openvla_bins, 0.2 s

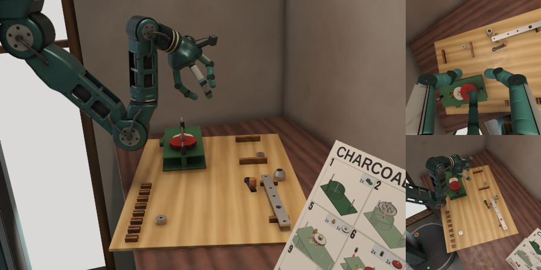R 4 -122 1155, 47 77 43, -59 64 -50, 50, tips 0 -33 152, 29 17 152, -29 17 153. Base. Camera 562, -5 -93 -37

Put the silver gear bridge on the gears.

150 125 102 116 122 120 86 128 128 128 128 128 128 128 128 128 128 128 128
